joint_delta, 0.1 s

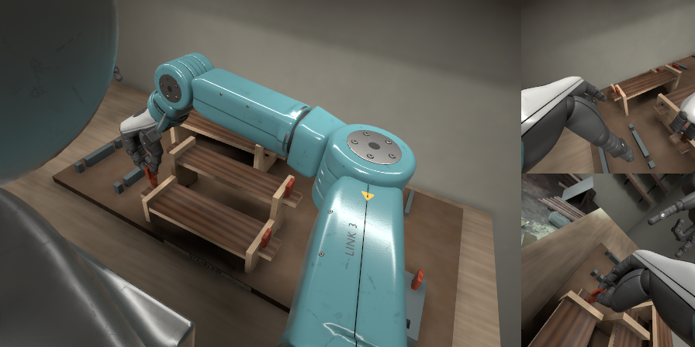R joints 98 -3 -87 83 91 -58 -3, 402 182 135, 2 -2 -100, 1 100 -2, 3, tips 15 36 124, 22 54 125, 4 54 125. L joints 129 90 -103 118 100 -62 39, 447 340 237, 0 -46 -89, -100 -2 1, 67, tips 15 9 124, 15 -102 125, 6 -43 74. Torso joints 296. Camera 67 -211 547, 69 32 -65, 48 -87 8

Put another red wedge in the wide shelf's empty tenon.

R497506492508496512499497t501513496i499490496m500495498 L499500499500500501500500t500500500i500500500m499500500
